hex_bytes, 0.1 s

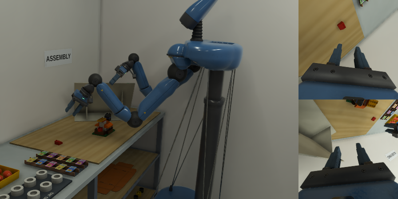R -229 396 1967, -61 71 -35, 17 -32 -93, 46. L -407 497 1583, -58 81 -8, -74 -57 -37, 38. Base. Camera 690, 1 25 97, 100 -6 0

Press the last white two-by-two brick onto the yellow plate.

7667597848087A898E83A7D28AE8318528356A1996800800800
